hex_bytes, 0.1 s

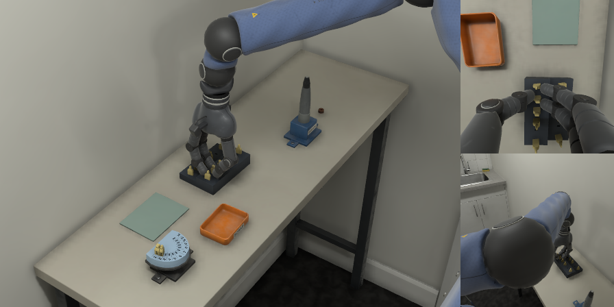R -44 1073 1318, -6 100 -5, -78 -1 63, 9, tips 0 -16 176, 15 15 178, -15 16 178. Base. Camera 1126, 0 62 79, 100 0 0

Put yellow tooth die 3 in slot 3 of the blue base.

800800800800800800FFF80080F805800800800800800800800800800
